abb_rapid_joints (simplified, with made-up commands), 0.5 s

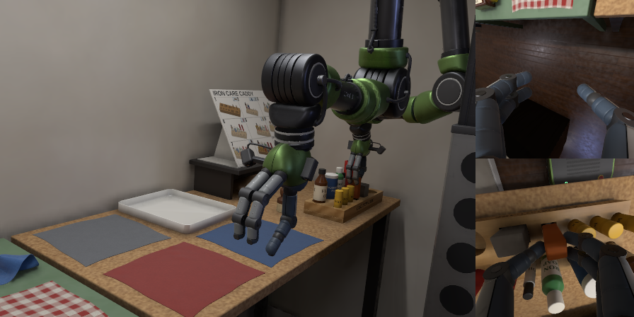R joints 22 -22 104 -30 -74 -104, 285 -341 908, -2 16 -99, 4 99 16, 22, tips 0 -19 145, 12 19 146, -12 19 146. L joints 88 -16 115 0 -107 0, 93 553 1002, 2 52 -86, -3 -86 -52, 60, tips 0 39 145, 12 -38 146, -12 -38 146. Torso joints 845. Base. Camera -210 1039 1226, 58 -79 -19, -80 -60 6
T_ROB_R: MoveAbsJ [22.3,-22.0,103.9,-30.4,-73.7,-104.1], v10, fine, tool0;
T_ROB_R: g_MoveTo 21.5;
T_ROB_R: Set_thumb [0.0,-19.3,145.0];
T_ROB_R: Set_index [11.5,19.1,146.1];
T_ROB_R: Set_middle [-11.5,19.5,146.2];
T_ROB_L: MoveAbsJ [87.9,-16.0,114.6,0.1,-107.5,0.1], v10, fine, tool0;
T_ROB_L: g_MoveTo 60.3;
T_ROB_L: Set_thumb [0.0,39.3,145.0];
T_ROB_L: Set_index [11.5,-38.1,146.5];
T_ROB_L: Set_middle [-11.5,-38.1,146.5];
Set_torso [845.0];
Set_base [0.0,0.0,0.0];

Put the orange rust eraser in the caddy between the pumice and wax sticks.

T_ROB_R: MoveAbsJ [22.2,-21.5,101.2,-30.8,-71.8,-102.9], v30, fine, tool0;
T_ROB_R: g_MoveTo 7.0;
T_ROB_R: Set_thumb [0.0,-9.8,141.9];
T_ROB_R: Set_index [11.5,11.9,144.1];
T_ROB_R: Set_middle [-11.5,10.5,143.3];
T_ROB_L: g_MoveTo 60.7;
T_ROB_L: Set_thumb [0.0,39.5,145.0];
T_ROB_L: Set_index [11.5,-37.9,146.5];
T_ROB_L: Set_middle [-11.5,-37.9,146.5];
